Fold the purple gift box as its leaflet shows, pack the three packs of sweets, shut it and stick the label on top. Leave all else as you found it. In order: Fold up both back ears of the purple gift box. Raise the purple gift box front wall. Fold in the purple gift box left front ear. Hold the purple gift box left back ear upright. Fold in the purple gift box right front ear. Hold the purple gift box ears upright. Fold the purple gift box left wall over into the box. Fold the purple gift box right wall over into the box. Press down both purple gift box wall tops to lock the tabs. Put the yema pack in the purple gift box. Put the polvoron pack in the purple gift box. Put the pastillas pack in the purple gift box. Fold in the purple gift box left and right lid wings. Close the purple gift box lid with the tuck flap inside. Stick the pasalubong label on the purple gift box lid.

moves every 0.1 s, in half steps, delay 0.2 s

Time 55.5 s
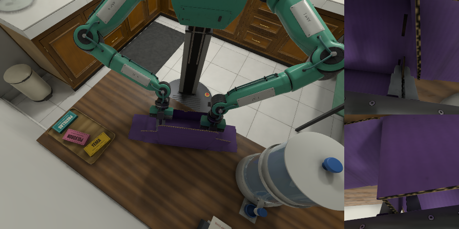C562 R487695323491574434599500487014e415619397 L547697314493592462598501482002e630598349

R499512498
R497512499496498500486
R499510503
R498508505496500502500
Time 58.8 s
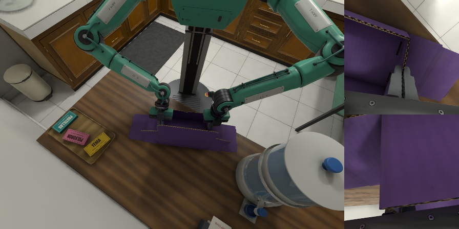C562 R487696322491574433599500487003e415619396 L550689327499599490600501494002e633593349

L482500504498540496500
L483500506498540496500
L484500508498540496500
L485500510498540496500
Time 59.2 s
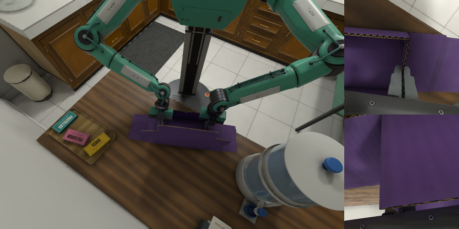C562 R487696322492574433599500487003e415619396 L546689328499599490596498470002e628591348

L485500511498540496500
L487500511498540496500
L488500512498542496500e482490495
L489500514498542496500
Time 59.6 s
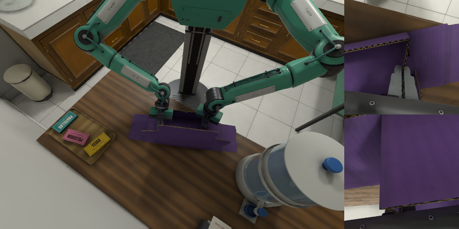C562 R487696322492574433599500488003e415619396 L542689330499599490584495446002e625591347

L489500514498540496500
L490500516498540496500
L493500517500542496500
L493502517500542496500
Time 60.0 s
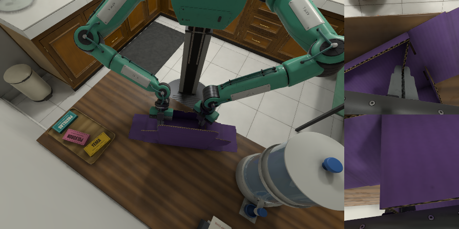C562 R487696322492574433599500488003e415619396 L539690332499599489566493425002e621590346

L495502518500540496500e483492497
L496502520500540496500
L498502519500540496500
L501502520500540496500
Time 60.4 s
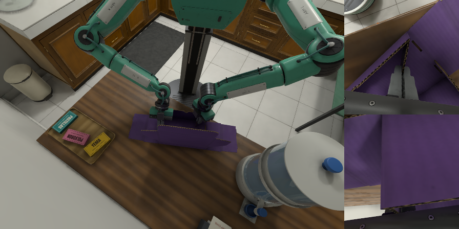C562 R487696322491574433599500487003e415619396 L537690336498599489542491410002e618588346

L501502520500540496500
L501500521500540496500
L503500516498532496500
L504500509
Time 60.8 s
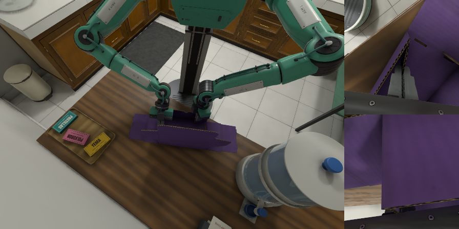C562 R487696322491574433599500487003e415619396 L536691340498599489512490401002e616587345

L506498499500496500500
L508498489501478502500e500500500
L510498484502464504500
L511496481502460504500
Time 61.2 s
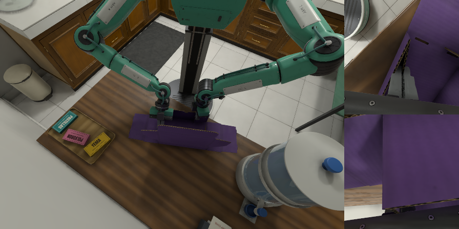C562 R487696322491574433599500487003e415619396 L536690340498599489516490402002e616587345

L511496481502460504500
L514498482500460504500
L515498484500460504500
L516498483502458504500
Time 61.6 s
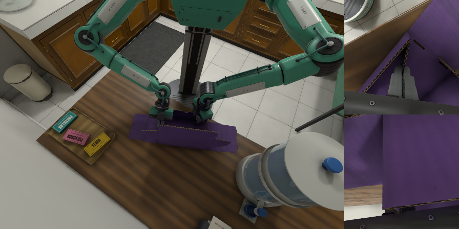C562 R487696322491574433599500487003e415620396 L537690335498599489546491412002e619589346

L516498483502458504500e510502502
L517498485501460502500e510500502
L518498487501460502500e512504503
L519498489502460504500e515510504
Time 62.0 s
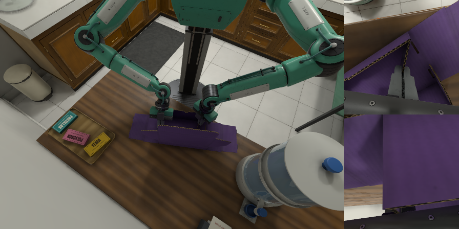C562 R487696322491574433599500487003e415619396 L540690332498599489568493427002e622589346

L520498490502460504500e515508504
L520498490502460504500
L521498492502460504500
L522498494502458504500
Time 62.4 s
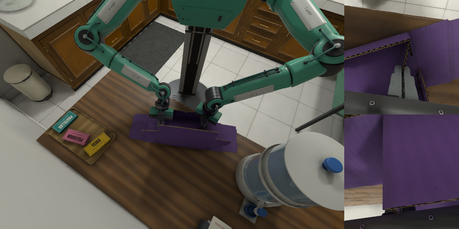C562 R487696322492574433599500488003e415619397 L543689329498599489586496449002e625590347

L522498494502460504500
L522498496502460504500
L517500498501470502538e512500503
L509500500501484502500
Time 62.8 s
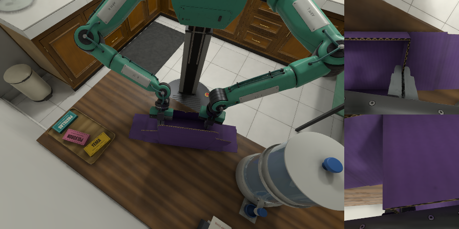C562 R487696322492574433599500488003e415619397 L547689328498599489597499476002e630592349

hold
hold
hold
hold
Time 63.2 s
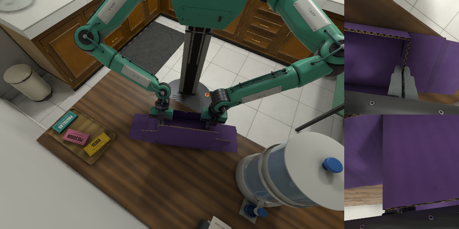C562 R487696322492574433599500488003e415619397 L549689327498599489599500484002e631592349

hold
hold
hold
hold
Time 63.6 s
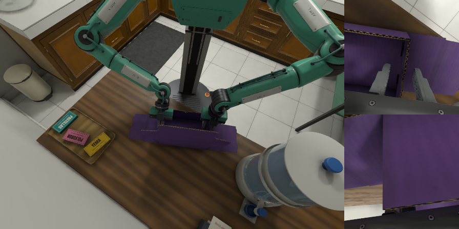C562 R487696322492574433599500488003e415619397 L549689327498599490599500483040e631592349

hold
hold
L498498501
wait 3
L509458500491496513496
L522422494482494527478
L549426472481492534500
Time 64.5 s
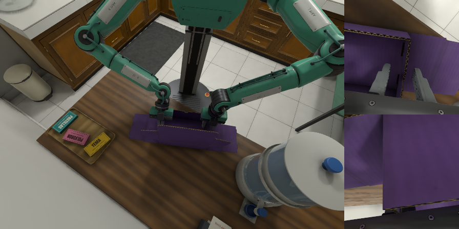C562 R487696322492574433599500487003e415619397 L549687327496599488599502484036e633591349

L569462454484494536482e615498556
R496508502496500497500 L582488439484494536500e615506565
R496508502497500495500 L586500439486496536500e604514568
R495508503497500493500 L594516451488496530500e590520568
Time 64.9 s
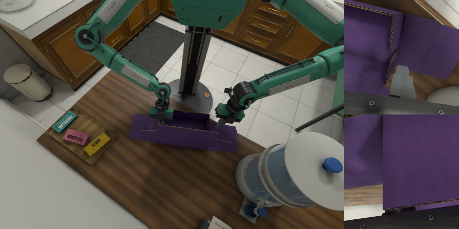C562 R487696322492574433599499487003e415619397 L561677319472593474596525487000e657588360

R495508503497500493500 L599524461491494527500e575520564
R495508503496500491500 L600534472492494524500e562520559
R495508503496500491500 L597538476491496522500e549518552
R495508503497500493500 L577550481494496520500
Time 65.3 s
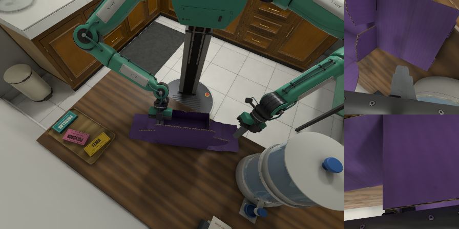C562 R487696322496574433599494487003e413619399 L581681309455583467589543488000e674592374

R496508502497500495500 L554560483497496517500
R496508502497500495500 L520564490497498512500
L491560495498500510500
L462542505500500504500
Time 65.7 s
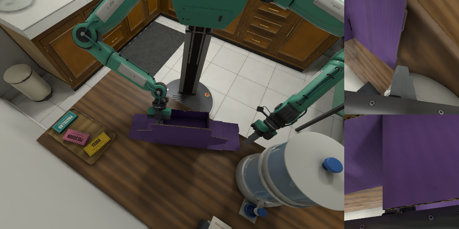C562 R486696322499573432599490487003e412620400 L593693306446576464583554488000e678598379

L448514507
L454474506497498499500e489492485
L470446508497498499500
R498508501496500502500 L475434508495498498500
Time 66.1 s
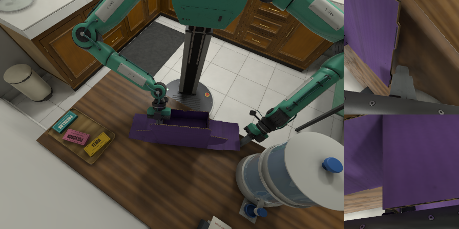C562 R486696322499573432599489487003e412620400 L586697306444574463582556488000e674601375

R500508500497500504500 L468434507493498495500
R498508501497500504500 L462442505492496488500
R498508501498500505500 L458444505490496483500
R499508503499500507500 L451450504489496477500
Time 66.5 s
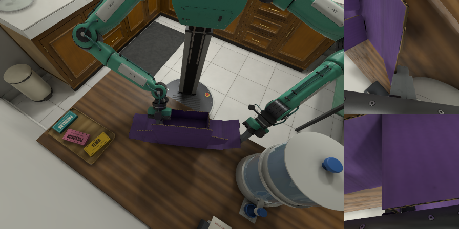C562 R486696322498574432599491487003e412620400 L581684307448575458585552488000e676600378

R499508503499500507500e513502489 L448456503492498473510e463496460
R501508502498500505500e513500489 L445462502495500471509e450486446
R499508503498500505500 L448470503501502471531
R501508502498498505500 L454478502505502469500
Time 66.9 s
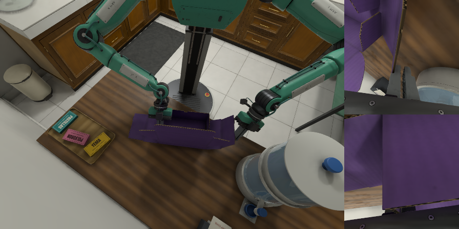C562 R487696322493574433599497487003e414619397 L571675307463580453593535487008e670600372

R501508502497498504500 L460484504505502469540
L462486505501502471528
L461490506499500474534
L463498507494500474500
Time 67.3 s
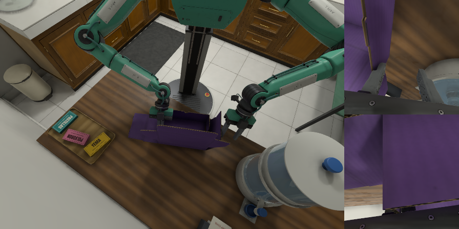C562 R487696322491574433599500487003e415619396 L563671308480587455598516486063e658596361

L465502506489500477500
L480502505
L493502503497500495500
L501500502
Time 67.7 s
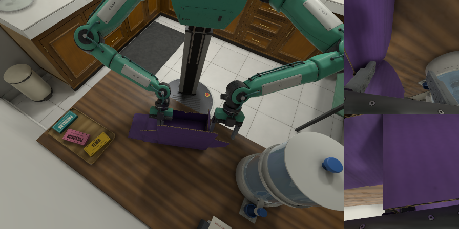C562 R487696322491574433599500487003e415619396 L556671309492586450599501486089e647596355

hold
L495502503500500500511e491498495
L477512507e474502488
L456524510502500499508
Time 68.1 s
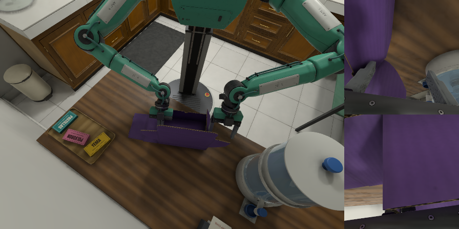C562 R487696322491574433599500487003e415619396 L556671309493586450599500486090e647596355

L447534510
L452544510500502500489
L462552509
L472558507500500500480
